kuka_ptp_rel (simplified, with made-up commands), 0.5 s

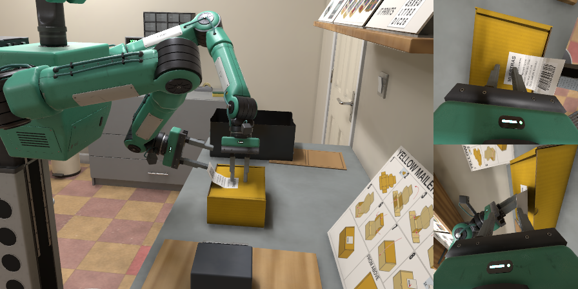R joints 105 -2 -129 129 21 -108 -130, 491 18 162, 97 6 -24, -24 -2 -97, 50. L joints 114 18 -134 98 -55 36 148, 587 29 98, 2 -34 -94, -100 -6 0, 28. Torso joints 667. Base. Camera 672 -1046 565, -13 94 -32, 99 15 2

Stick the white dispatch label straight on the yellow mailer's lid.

R: PTP_REL {A1 1.36, A2 2.79, A3 -5.52, A4 5.91, A5 -5.26, A6 -5.29, A7 3.88}
R: GRIP(68.1)
L: PTP_REL {A1 7.56, A2 12.23, A3 1.83, A4 5.95, A5 3.12, A6 7.50, A7 -5.95}
L: GRIP(54.7)
